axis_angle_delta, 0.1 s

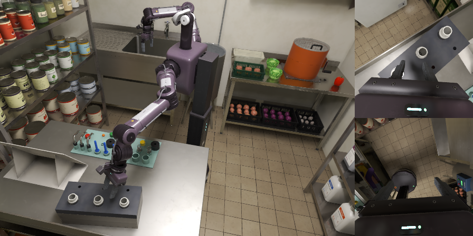R 480 -241 356, 0 0 -100, 0 -100 0, 110. L -23 879 208, 15 39 -91, 93 -36 0, 47. Base. Camera -503 1292 1109, 31 -71 -63, -89 -44 6

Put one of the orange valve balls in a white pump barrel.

right position: 0.2 0.0 -0.1; rotation: -0.18 0.97 -0.14 0.1
left position: 0.2 0.0 0.0; rotation: 0.36 0.93 0.08 0.1
base: -0.5 0.0 -0.3
